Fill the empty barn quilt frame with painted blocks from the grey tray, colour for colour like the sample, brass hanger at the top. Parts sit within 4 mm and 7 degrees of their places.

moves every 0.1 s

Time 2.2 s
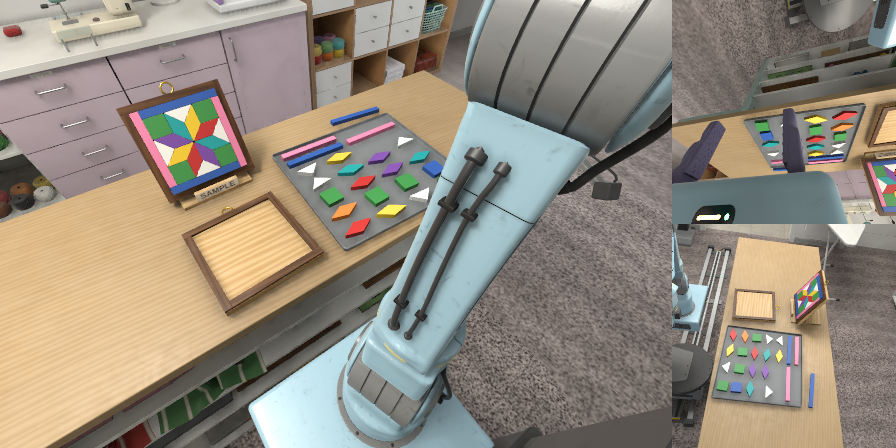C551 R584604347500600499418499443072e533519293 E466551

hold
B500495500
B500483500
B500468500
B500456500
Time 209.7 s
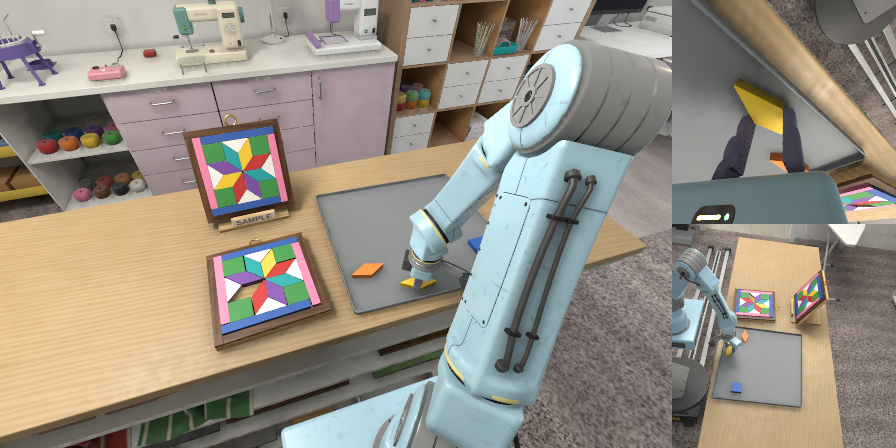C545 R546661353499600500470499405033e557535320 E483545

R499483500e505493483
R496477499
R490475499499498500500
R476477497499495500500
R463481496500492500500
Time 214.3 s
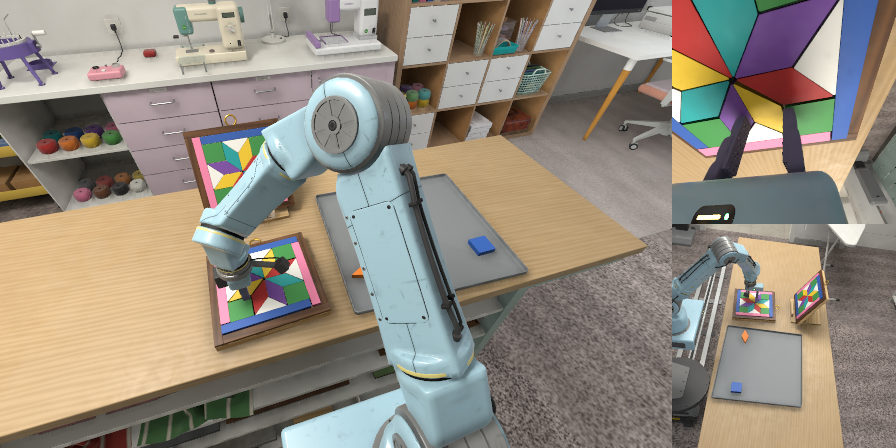C545 R450655343500600499536499407039e506546331 E483545

R501483499500500500532
R504464501500501500500
R509448504500503500500
R521447509500506500500
R533457516500510500500
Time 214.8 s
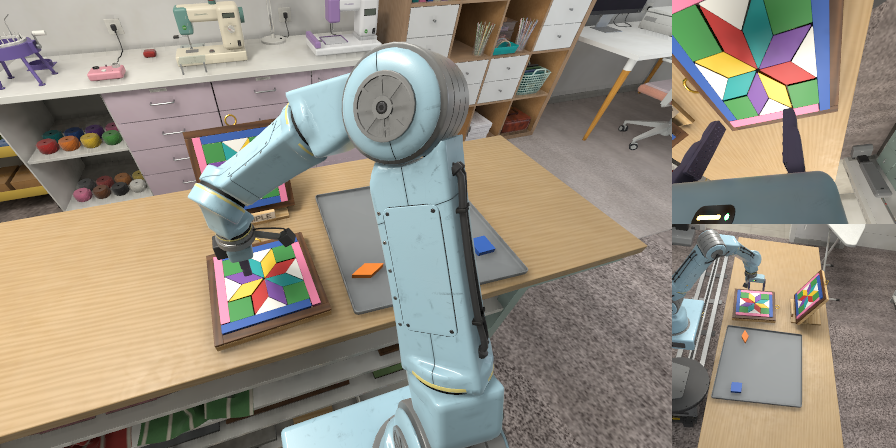C545 R454635345500600500531500405071e516536321 E483545

R544473522500513500500
R551487525500515500500e530490488
R553496527500515500500
R553499527500515500500
R551500525500515499500
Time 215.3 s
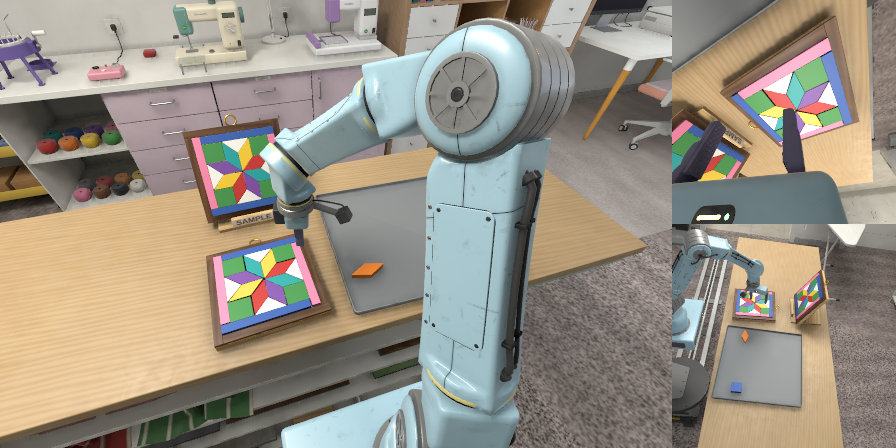C545 R484627360500600500501500400071e532530314 E483545

R550500525500515499500
R540500520500512500500
R530500515500509500500
R517500509500505500500
R507501504
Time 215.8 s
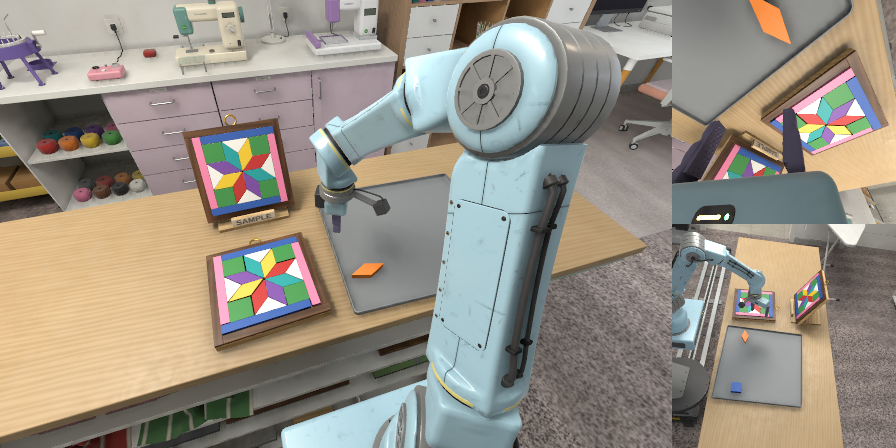C545 R500628368500600500484500401071e539529313 E483545

hold
hold
R500500500
hold
hold
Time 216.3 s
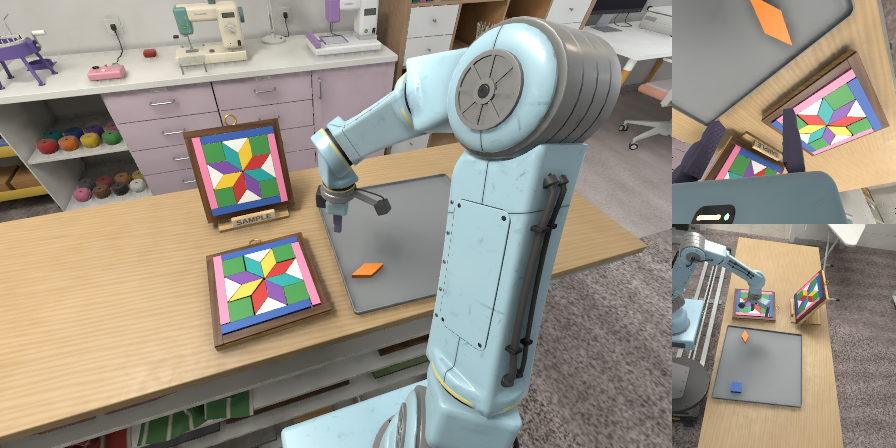C545 R501628369500600500484500401071e539529313 E483545

hold
hold
hold
hold
hold
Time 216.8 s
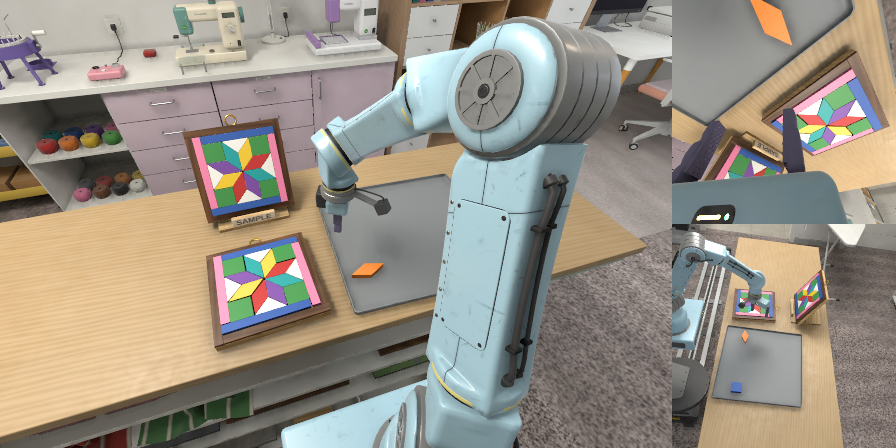C545 R501628369500600500484500401071e539529313 E483545

done
